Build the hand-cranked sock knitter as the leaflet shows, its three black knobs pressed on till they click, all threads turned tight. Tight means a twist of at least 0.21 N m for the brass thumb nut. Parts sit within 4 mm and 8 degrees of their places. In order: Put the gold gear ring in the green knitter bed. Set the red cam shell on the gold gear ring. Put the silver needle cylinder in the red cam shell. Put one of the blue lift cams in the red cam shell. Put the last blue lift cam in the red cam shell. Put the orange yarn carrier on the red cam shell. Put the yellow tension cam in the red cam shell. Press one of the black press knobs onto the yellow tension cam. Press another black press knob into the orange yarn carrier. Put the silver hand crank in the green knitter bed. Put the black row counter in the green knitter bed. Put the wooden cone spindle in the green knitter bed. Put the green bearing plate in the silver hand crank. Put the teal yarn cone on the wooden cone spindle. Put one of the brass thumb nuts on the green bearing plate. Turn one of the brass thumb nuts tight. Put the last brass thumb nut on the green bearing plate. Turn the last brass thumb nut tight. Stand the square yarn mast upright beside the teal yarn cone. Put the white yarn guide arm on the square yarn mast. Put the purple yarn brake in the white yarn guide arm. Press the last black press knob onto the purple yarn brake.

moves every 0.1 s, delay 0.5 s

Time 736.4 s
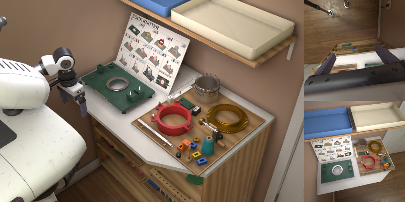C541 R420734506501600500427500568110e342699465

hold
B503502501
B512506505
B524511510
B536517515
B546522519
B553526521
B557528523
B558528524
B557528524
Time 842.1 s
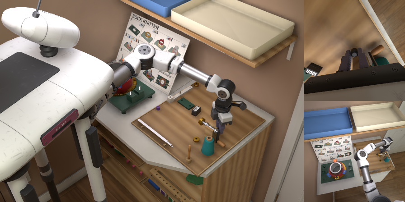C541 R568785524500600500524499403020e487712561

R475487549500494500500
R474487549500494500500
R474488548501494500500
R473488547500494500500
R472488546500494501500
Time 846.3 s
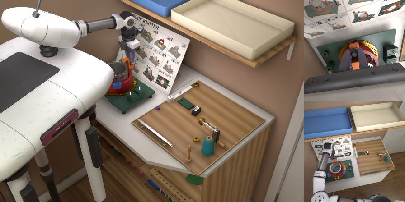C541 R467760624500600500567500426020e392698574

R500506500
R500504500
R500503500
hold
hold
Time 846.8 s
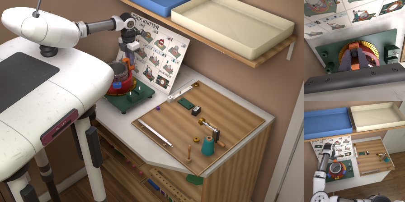C541 R467763624500600500567500426020e392698574

R500504500
R500507500
R500509500
R500511500
R500513500
R500513500
hold
R500512500
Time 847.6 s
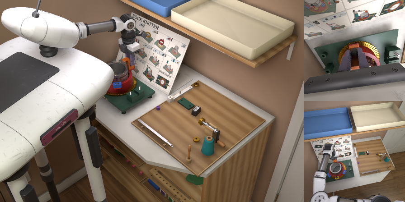C541 R467764624500600500567500426020e392699574

R500507500
R500501500
R500498500
R500495500
R500494500
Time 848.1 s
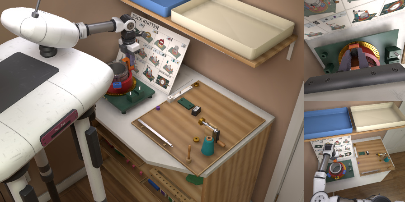C541 R467764624500600501567500426020e392699574

hold
hold
R500500500
R500502500499500500510
R500502499499500500508
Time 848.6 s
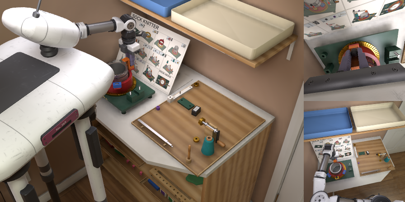C541 R467764624500600500567500426020e391699574

R500501499
R499500499500500500500
hold
hold
hold
hold
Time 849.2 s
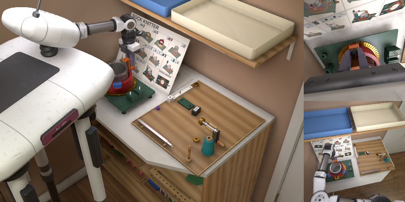C541 R467764624500600499567500426020e392699574

R500492500
R501485500
R506487501
R512495501500501500500
R515499494500503500500
R516500485500506500500
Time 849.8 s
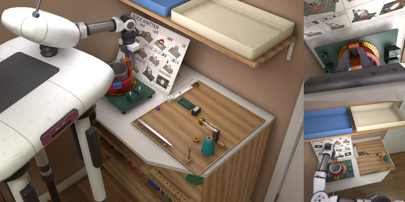C541 R467764624500600500567500426028e392699574

R520499474500510500500
R525499468500512500500
R530500462500514500500
R532500459500516500500e515508508
R533501458500516500500e517516511
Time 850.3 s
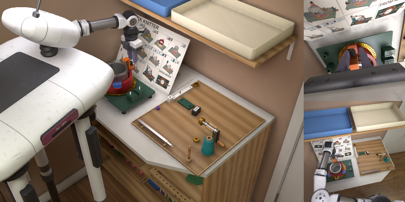C541 R471760623500600499566500425028e395697575

R533503458500516500500e521512510
R533503458500516500500e525504507
R533502458500516500500
R532503458500516500500
R532503458499516500500
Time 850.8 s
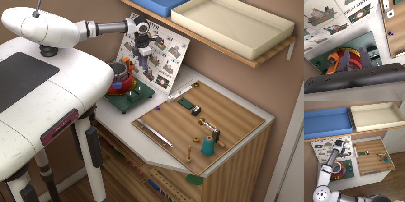C541 R485759606500600500547500412028e400697577

R533503458499516500500
R533503459500515500500
R533503459500515499500
R533503458500516499500
R533503458500516500500
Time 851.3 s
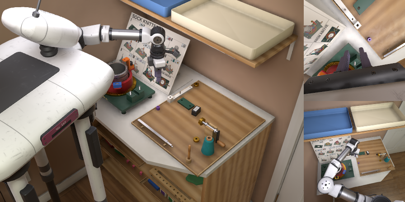C541 R503761584499600500519501402028e413700581

R533503458500516500500
R534503458499516500500
R533503458499516500500
R533503458500516499500
R533503458500516499500
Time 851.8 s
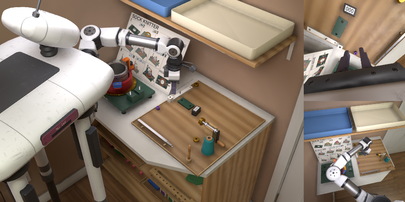C541 R521762563500600500490500400028e433701582

R533502459500515500500
R533503459500515500500
R533504459500516499500
R531505460499516499500
R528506465499513500500
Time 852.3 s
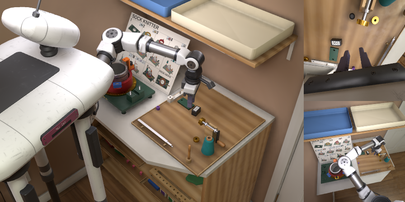C541 R540764541499600500462500408028e457702577

R523509471500511500500
R516512480500509499500
R509513488500507499500
R504509495
hold
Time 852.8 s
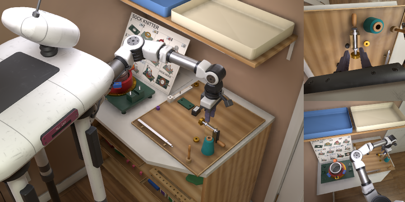C541 R557766519500600500437500422028e480705565

hold
hold
R501512500
R501523499
R500524499500501500500
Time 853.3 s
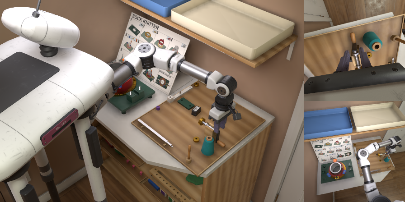C541 R565771510500600500426500432028e489709558

R500517499
R500510500
R500507500
R500504500
hold
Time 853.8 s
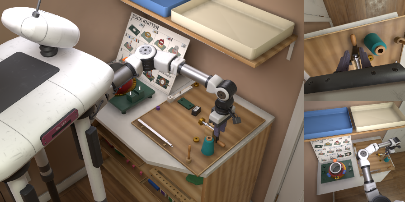C541 R566777510500600500426500432028e490712559

hold
R500500500500500500472
hold
hold
hold
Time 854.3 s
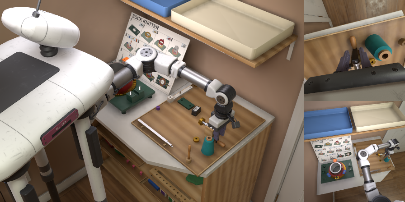C541 R566782510500600500426500433028e490714559

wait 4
R500491500
R500481500
R500471500
R499465501
R496463503
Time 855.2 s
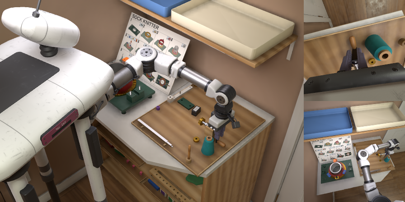C541 R566782510500600500426500433016e490714559

R492463507
R483469514
R473475521
R465485528
R460494532
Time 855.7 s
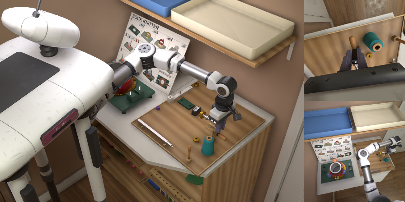C541 R565769510500600500426500433016e489709558

R458500533
R458502533
R458502533
R458502533
R458502533e452507518
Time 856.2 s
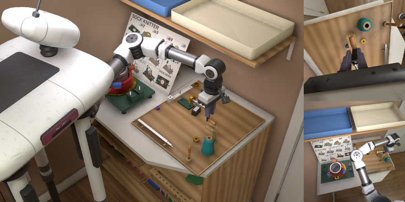C541 R553757520501600500426501433016e477701566

R458502533e451508515
R458502534e448507512
R458502533e448506508
R459502533e448504504
R459502533e448505501
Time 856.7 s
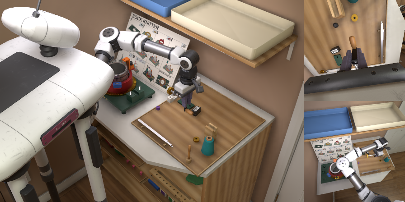C541 R530758537501600500426500433016e452701578

R458502533
R458502533
R461506531
R465511528
R472517522
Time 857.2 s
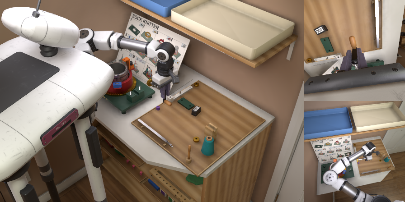C541 R507759554501600500426500433016e424705583

R479520517
R487521510
R493519506
R497517503
R499514501
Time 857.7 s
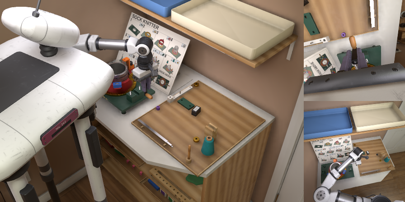C541 R487763569501600500426500433016e398710580

R500512500
R500509500
R500505500
hold
hold
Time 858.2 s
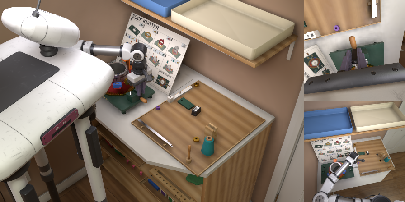C541 R481773573500600500426500433016e391716578

R500505499
R500510499500501500500
R500510499
R500507500
R500506500
R500507500
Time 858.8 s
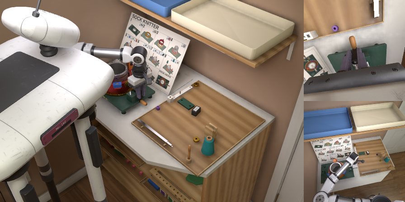C541 R481777573500600500426500433016e391718578

R500507500
R500505500
R500503500
hold
hold
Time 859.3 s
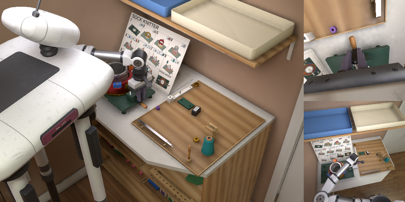C541 R481782573500600500425500433016e391721579

R500502500499500500510
R500502500499500500508
hold
hold
hold
hold
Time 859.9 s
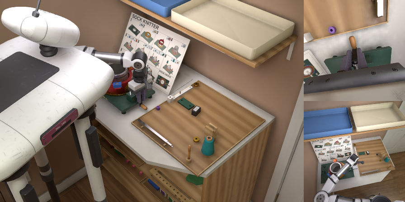C541 R481784573500600500425500433016e391721579

hold
hold
hold
hold
R500495500
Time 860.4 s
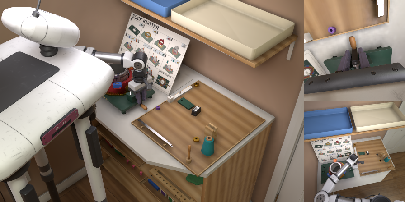C541 R481784573500600500425500433024e391722579

R500491500
R500489500
R500488500
R500487500
R501487500500501500500
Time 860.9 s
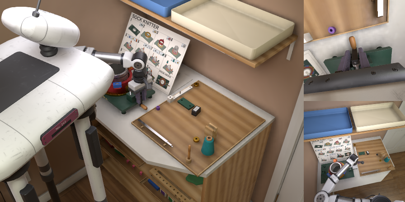C541 R481784573500600499425500433024e391722579

R502486499500504500500
R504485499500507500500
R509483498500510500500
R516484497500513500512
R527488494500518500500
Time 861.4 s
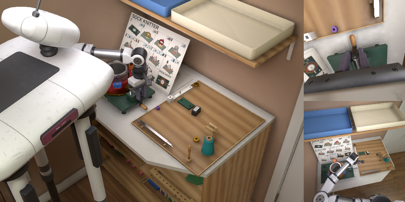C541 R481778573500600500425500434024e391719578

R538494491500522500500
R546501490500525500500
R550507489500527500500
R551511489500528500500
R551511488500528499500
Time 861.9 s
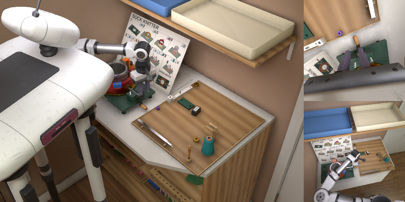C541 R487770572500600500415500448024e395715580

R550511489500527499500
R550511489500527499500
R550511489500527499500
R548512489500527499500
R542514491500524499500
